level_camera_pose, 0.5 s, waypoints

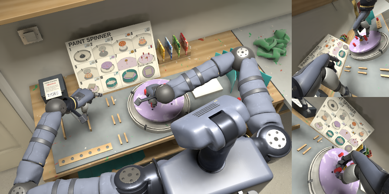R -2 1062 720, 1 100 0, -33 0 94, 10, tips 15 34 124, 24 58 126, 6 60 125, -10 43 56, -22 42 50. L -255 1019 681, 13 97 21, -52 25 -82, 72, tips 15 13 123, 16 -105 124, 6 -43 74, -10 -40 67, -21 -39 60. Base. Camera 1199, -2 82 58, 100 3 0
R500766430501600500467500594010t500500500i500500500m500500500r500500500l500500500 L436755420513597521448525418072t500500500i500500500m500500500r500500500l500500500 B500500500

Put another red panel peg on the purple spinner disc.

R500768430500600500467500594000t502514496i498492497m500494497l501499501 Ll501501501 B500500501
